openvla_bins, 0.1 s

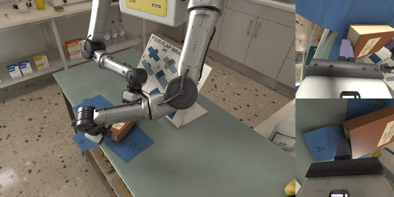R -83 62 997, -20 92 32, -44 21 -87, 0. L -169 156 875, 21 49 85, 44 -82 36, 0. Base. Camera 719, -1 -77 -64

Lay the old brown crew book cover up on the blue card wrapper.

124 127 131 128 138 135 0 119 124 134 130 138 137 0 128 128 128
